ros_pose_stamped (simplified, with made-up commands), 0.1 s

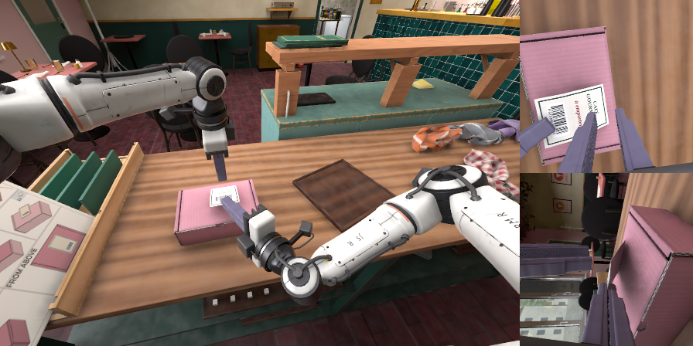R 485 -2 115, 89 43 -16, -18 0 -98, 0. L 575 3 146, 14 1 -99, 99 2 14, 27. Base. Head -12 42. Camera 152 -18 511, 73 -16 -67, -21 -98 0
right_pose: {position: {x: 0.4852, y: -0.0016, z: 0.1146}, orientation: {x: -0.630, y: 0.429, z: -0.323, w: 0.561}}
right_gripper: {position: 0.0000}
left_pose: {position: {x: 0.5747, y: 0.0030, z: 0.1457}, orientation: {x: 0.699, y: 0.712, z: 0.053, w: 0.049}}
left_gripper: {position: 0.0268}
base: {forward: 0.0000, left: 0.0000, turn_left: 0.000}
head: {pan: -0.211, tilt: 0.734}

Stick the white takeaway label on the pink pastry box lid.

right_pose: {position: {x: 0.4814, y: -0.0019, z: 0.1001}, orientation: {x: -0.630, y: 0.429, z: -0.323, w: 0.561}}
left_pose: {position: {x: 0.5851, y: 0.0059, z: 0.1171}, orientation: {x: 0.698, y: 0.711, z: 0.063, w: 0.060}}
